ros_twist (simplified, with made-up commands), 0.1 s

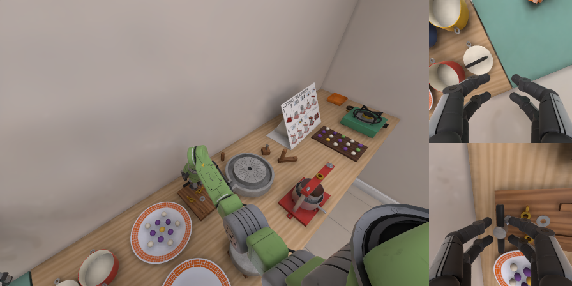R 650 -68 90, 28 13 -95, -86 -40 -31, 28, tips 19 -22 147, 18 22 147, -18 21 147, -18 -22 147. L 373 550 189, -1 0 -100, 6 100 0, 36, tips 19 26 147, 18 -26 146, -18 -25 146, -18 25 146. Base. Camera 113 -22 849, 69 -21 -69, -29 -96 0

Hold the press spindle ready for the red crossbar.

right_twist: {linear: {x: 0.000, y: 0.000, z: 0.000}, angular: {x: 0.00, y: 0.00, z: 0.00}}
right_gripper: {position: 0.026}
right_thumb: {thumb_x: 0.000, thumb_y: 0.023, thumb_z: -0.002}
right_index: {index_x: 0.000, index_y: -0.022, index_z: -0.001}
right_middle: {middle_x: 0.000, middle_y: -0.027, middle_z: 0.000}
right_ring: {ring_x: 0.000, ring_y: 0.023, ring_z: -0.002}
left_twist: {linear: {x: 0.000, y: 0.000, z: 0.000}, angular: {x: 0.00, y: 0.00, z: 0.00}}
left_gripper: {position: 0.036}
left_thumb: {thumb_x: 0.000, thumb_y: 0.000, thumb_z: 0.000}
left_index: {index_x: 0.000, index_y: 0.000, index_z: 0.000}
left_middle: {middle_x: 0.000, middle_y: 0.000, middle_z: 0.000}
left_ring: {ring_x: 0.000, ring_y: 0.000, ring_z: 0.000}
cmd_vel: {linear: {x: 0.000, y: 0.000}, angular: {z: 0.00}}
